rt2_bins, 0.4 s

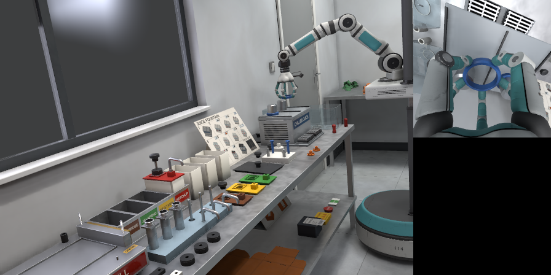R 622 256 278, -1 0 -100, 59 81 0, 69, tips 0 -42 146, 40 -13 146, 25 35 146, -25 35 146, -41 -13 146. Base. Camera -349 2556 616, 57 -80 -21, -82 -55 -14

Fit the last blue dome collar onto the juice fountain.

0 170 102 131 128 128 128 167 128 128 128 128 128 128 128 128 128 128 128 128 128 128 128 128 128 128
